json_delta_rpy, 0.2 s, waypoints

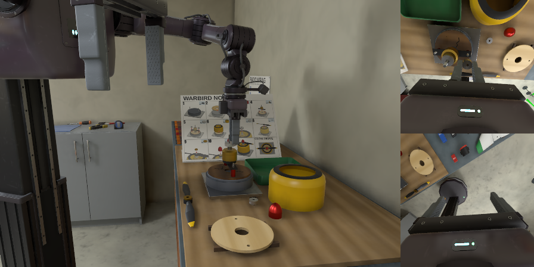R 421 -292 370, 0 0 -100, 0 -100 0, 110. L 446 222 181, 0 0 -100, 39 -92 0, 22. Base. Camera 592 -578 374, -29 93 -21, 95 30 -1

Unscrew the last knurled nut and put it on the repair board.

{"right": {"position": {"x": -0.2, "y": -0.8, "z": -0.4}, "rotation": {"roll": 0.0, "pitch": -0.1, "yaw": 0.0}}, "left": {"position": {"x": -5.1, "y": 23.1, "z": 31.5}, "rotation": {"roll": 0.3, "pitch": 0.5, "yaw": -3.0}, "grip": 0.09}, "base": {"forward": -0.1, "left": -0.1, "turn_left": 0.0}}
